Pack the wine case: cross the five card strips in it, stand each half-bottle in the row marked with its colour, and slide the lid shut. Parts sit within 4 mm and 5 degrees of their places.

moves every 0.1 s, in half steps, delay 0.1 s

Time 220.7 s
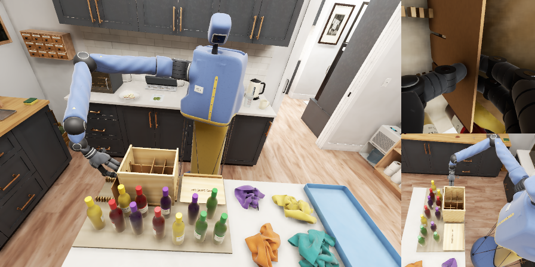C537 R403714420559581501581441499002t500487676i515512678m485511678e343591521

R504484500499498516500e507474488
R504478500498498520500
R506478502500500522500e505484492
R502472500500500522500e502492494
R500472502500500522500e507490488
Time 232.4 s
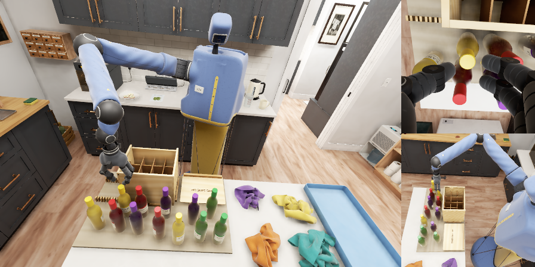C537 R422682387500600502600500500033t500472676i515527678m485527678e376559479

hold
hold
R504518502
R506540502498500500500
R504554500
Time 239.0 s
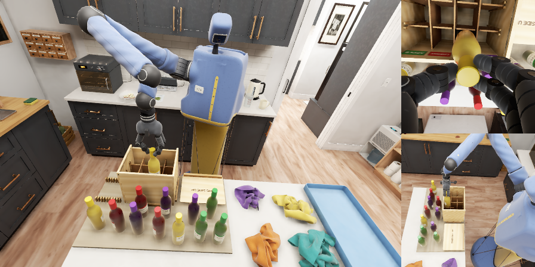C537 R457655412504600500600496501016t500477675i515516677m485515678e383533489

hold
R504516502
R504540502
R504562502e496538476
R502570500e496540474
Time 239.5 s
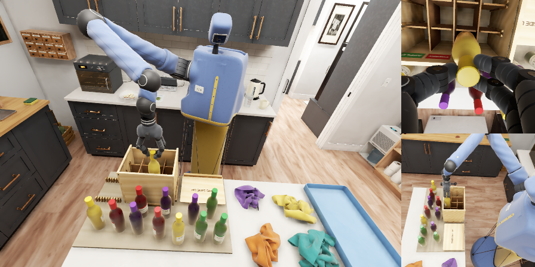C537 R457662412504600500600496501016t500477675i515516677m485515678e383536487

R502576502e494548471
R504576502e492552473
R504578504e496552474
R502574504t500527488i500477489m500475488e496550476
R502560502e496544480
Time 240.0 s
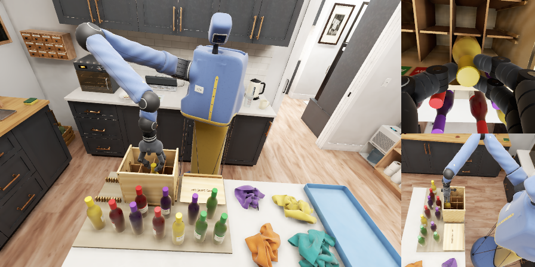C537 R457685412504600500600496501016t500477675i515516677m485515678e382548479

R504544502e497536484
R504532502e497528490
R502522502e499522492
R502508502e498514496
Re498506500
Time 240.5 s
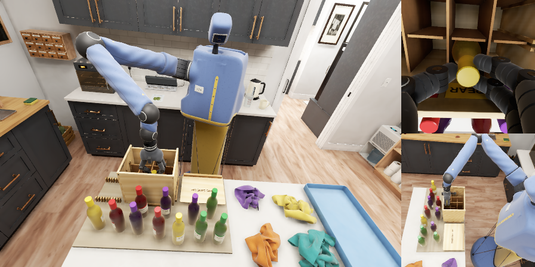C537 R457696412504600500600496501016t500477675i515516677m485514678e382556475

hold
hold
R502494500
hold
hold
hold
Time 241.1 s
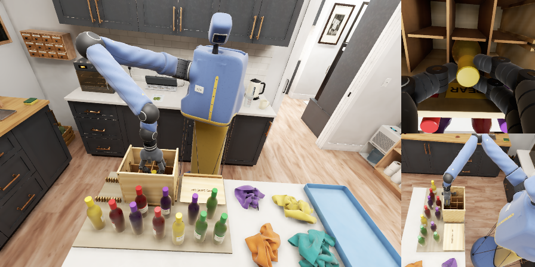C537 R457696412504600500600496501016t500477675i515516677m485514678e382556475

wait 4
Rt500526489i500478490m500476489
R502496502t500513496i500489496m500488496
Rt500499500i500500501m500500501
Rt500499500i500502500m500501500
Rt500498499i500503499m500502499
Rt500497499i500503499m500503499
R504498500
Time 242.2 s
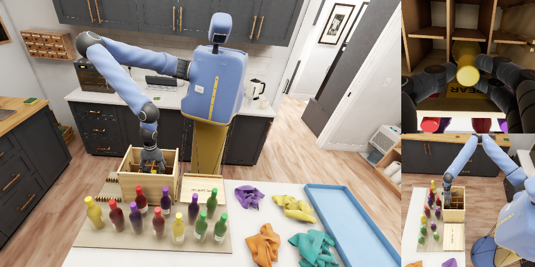C537 R457696412504600500600496501021t500474676i515518678m485517678e381556475

Rt500499500i500501500m500502500
Rt500502500i500501500
R504484502t500504500
R504460502
R504436502500500504500t500499501i500505500m500507500
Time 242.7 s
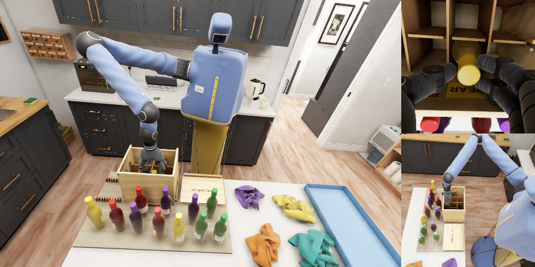C537 R457695412504600500600496501024t500474675i515521677m485519678e381556476

R504416502500500506500e515448515
R501422492502500506500t500497501m500506500e517450511
R492442477i500502501e518468503
R479476458502500502500e515492491
R467500437502500502500i500501500
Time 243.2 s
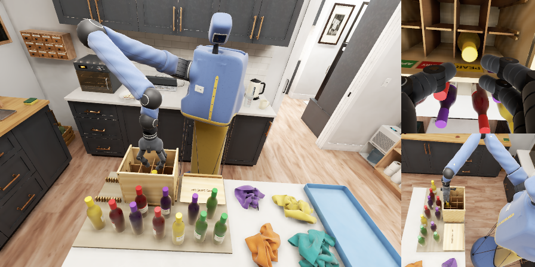C537 R456677410501600500600499501031t500472676i515526678m485526678e384544479

R458514423
R458518421
R465514435e514520477
R475510454e511514483
R488502475e507510488
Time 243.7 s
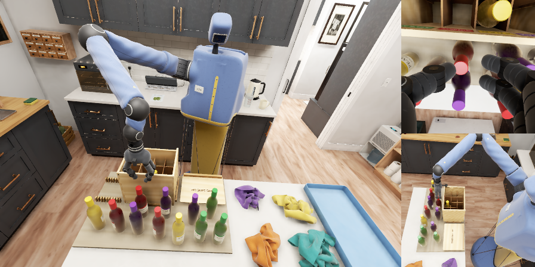C537 R445680391500600502600500501032t500472676i515527678m485527678e388548473

R497498492498502502500e502506494
hold
hold
R502502500
R502522500
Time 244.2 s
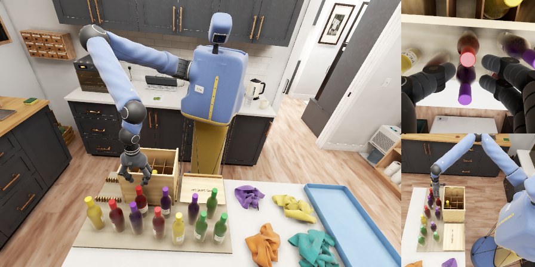C537 R443681387500600501600500500032t500472676i515527678m485527678e389549472

R504542498
R504554498
R504558500t500503500i500497500m500496500e497540484
R502550502t500504500i500496500m500495500e497534488
R504538504t500504500i500496500m500495500e497528490
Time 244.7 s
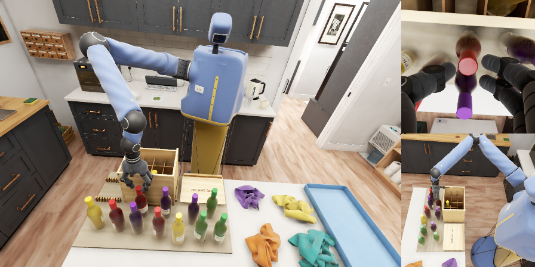C537 R443693387500600501600500500031t500473676i515526678m485526678e389556468

R504518502498500500500t500504500i500496500m500495500e496520494
Rt500499500i500496500m500495500e498510498
Ri500496500m500495500
Ri500496500m500495500
Ri500496500m500495500
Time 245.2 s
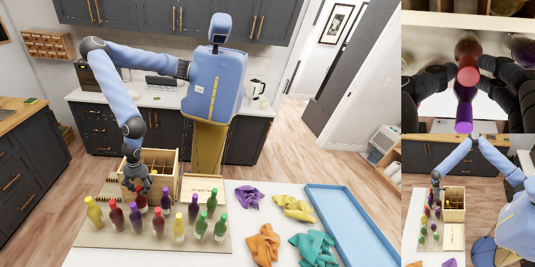C537 R443698387500600500600500500023t500474677i515520678m485518678e389559467

Ri500495500m500494500
R502498502t500507498i500496499m500496498
Rt500519493i500488495m500488494
Rt500529487i500481491m500481490
Rt500530486i500478490m500478490
R504492502t500530486i500477490m500478490
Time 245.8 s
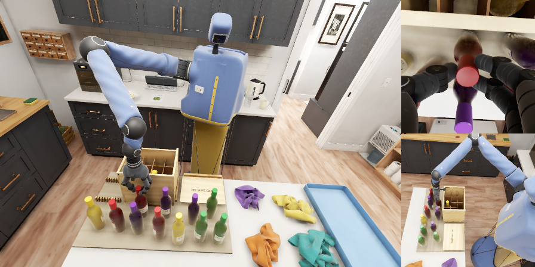C537 R443698387500600500600500500016t500476676i515517677m485514677e389559467

R504470502
R504442502
R504414502
R504394500e506446521
R504386500e510440523
